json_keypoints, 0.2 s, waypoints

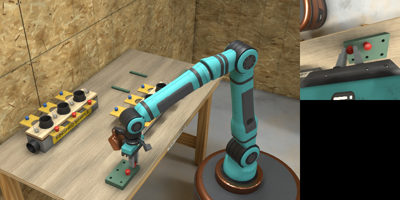R 440 518 49, -1 0 -100, 7 100 0, 21. Base. Camera -120 1549 1157, 35 -75 -56, -91 -42 -1
{"arm": {"points": [440.9, 517.9, 168.7, 438.5, 497.6, 48.7, 441.5, 538.0, 48.7]}, "base": [0.0, 0.0, 0.000]}

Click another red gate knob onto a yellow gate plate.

{"arm": {"points": [441.4, 504.0, 199.5, 440.6, 494.1, 79.4, 442.0, 514.1, 79.5]}, "base": [0.0, -0.2, 0.000]}
